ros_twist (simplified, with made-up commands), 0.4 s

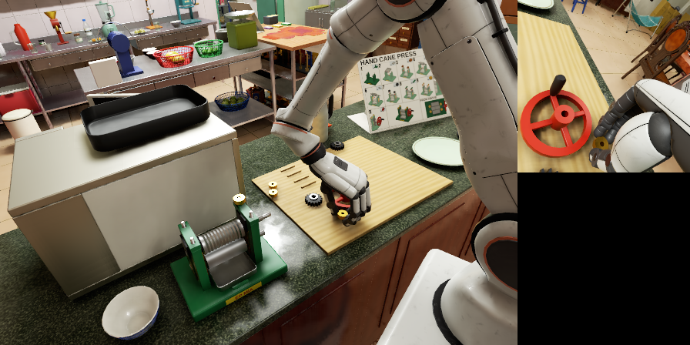R 422 -199 35, 0 0 -100, -92 -38 0, 18, tips 22 46 176, 30 84 178, 6 86 178, -18 80 173, -39 82 155. Base. Camera 124 412 626, 58 -59 -56, -75 -66 -9

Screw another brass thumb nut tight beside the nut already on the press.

twist: {linear: {x: 0.002, y: 0.002, z: 0.045}, angular: {x: 0.00, y: 0.00, z: 0.00}}
gripper: {position: 0.003}
thumb: {thumb_x: 0.000, thumb_y: 0.000, thumb_z: 0.000}
index: {index_x: 0.000, index_y: 0.000, index_z: 0.000}
middle: {middle_x: 0.000, middle_y: 0.000, middle_z: 0.000}
ring: {ring_x: 0.000, ring_y: 0.000, ring_z: 0.000}
little: {little_x: 0.000, little_y: 0.000, little_z: 0.000}
cmd_vel: {linear: {x: 0.000, y: 0.000}, angular: {z: 0.000}}
